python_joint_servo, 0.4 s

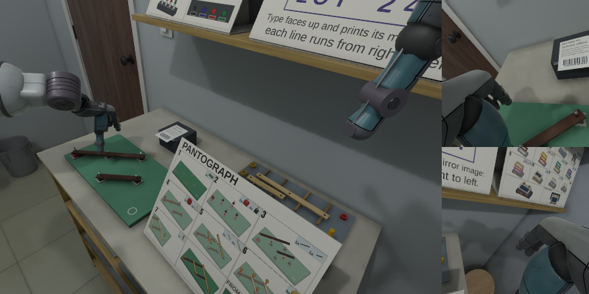R joints 149 38 -81 117 -92 115 -78, 590 -99 522, 0 -1 -100, 87 -50 0, 119, tips 21 -14 152, 30 130 154, 6 130 155. L joints 120 115 -104 126 47 -68 74, 428 680 111, 1 0 -100, -62 -79 0, 84, tips 21 13 152, 22 -129 153, 8 -53 96. Torso joints 435. Base. Camera 334 -136 609, 48 66 -58, 83 -56 6
right.servo_j([2.597, 0.666, -1.417, 2.036, -1.598, 2.007, -1.362])
right.gripper.move(0.119)
right.move_thumb(0.021, -0.014, 0.152)
right.move_index(0.030, 0.130, 0.154)
right.move_middle(0.006, 0.130, 0.155)
left.servo_j([2.101, 2.006, -1.807, 2.206, 0.817, -1.183, 1.291])
left.gripper.move(0.084)
left.move_thumb(0.021, 0.013, 0.152)
left.move_index(0.022, -0.129, 0.153)
left.move_middle(0.008, -0.053, 0.096)
torso.move(0.435)
base.move(0.000, 0.000, 0.000)

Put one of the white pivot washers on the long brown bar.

left.servo_j([2.098, 1.996, -1.801, 2.208, 0.826, -1.171, 1.269])
left.gripper.move(0.078)
left.move_thumb(0.022, 0.005, 0.154)
left.move_index(0.022, -0.126, 0.154)
left.move_middle(0.008, -0.054, 0.093)
